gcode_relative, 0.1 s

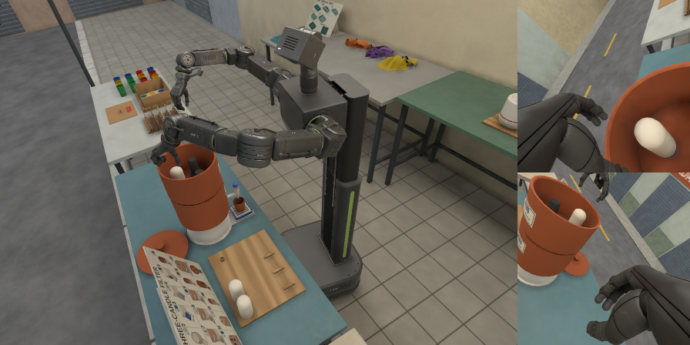R 519 -361 1185, 0 0 -100, 71 71 0, 22, tips 13 22 105, 20 57 105, 5 56 105, -8 34 56, -18 33 50. L 614 34 1181, 0 0 -100, -89 46 0, 63, tips 13 -1 105, 20 -77 105, 6 -77 105, -9 -34 53, -19 -33 48. Base. Camera 456 964 1858, -13 -74 -66, -96 27 -11

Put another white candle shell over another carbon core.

T1 G91 G1 X0.0 Y0.0 Z0.0 A0.0 B0.0 C0.0 S22.4
T2 G91 G1 X4.0 Y20.9 Z-10.6 A0.0 B0.0 C0.0 S64.2
T2 M100 (little) 0.8 -0.5 1.2
